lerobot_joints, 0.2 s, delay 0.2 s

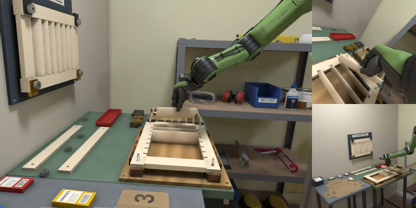R joints -5 43 82 -98 118, 299 -585 128, -4 -20 -98, -52 -84 19, 0, tips 15 39 124, 23 55 125, 6 54 125, -10 43 56. Torso joints 911. Base. Camera 1094 -77 364, -77 -60 -23, -62 78 4
{"j1.pos": -5.4, "j2.pos": 43.5, "j3.pos": 81.9, "j4.pos": -97.8, "j5.pos": 118.5, "grip.pos": 0, "thumb_x.pos": 14.5, "thumb_y.pos": 39.5, "thumb_z.pos": 123.8, "index_x.pos": 23.0, "index_y.pos": 54.8, "index_z.pos": 125.3, "middle_x.pos": 6.0, "middle_y.pos": 54.4, "middle_z.pos": 125.1, "ring_x.pos": -10.0, "ring_y.pos": 43.0, "ring_z.pos": 55.7, "t1.pos": 911.5, "forward.pos": 0.0, "left.pos": 0.0, "turn_left.pos": 0.0}

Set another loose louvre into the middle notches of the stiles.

{"j1.pos": 13.4, "j2.pos": 36.4, "j3.pos": 67.7, "j4.pos": -104.7, "j5.pos": 120.9, "grip.pos": 0, "thumb_x.pos": 15.8, "thumb_y.pos": 57.5, "thumb_z.pos": 116.9, "index_x.pos": 21.5, "index_y.pos": 46.7, "index_z.pos": 122.1, "middle_x.pos": 5.3, "middle_y.pos": 45.4, "middle_z.pos": 121.0, "ring_x.pos": -9.9, "ring_y.pos": 42.6, "ring_z.pos": 56.0, "t1.pos": 911.5, "forward.pos": 0.0, "left.pos": 0.0, "turn_left.pos": 0.0}
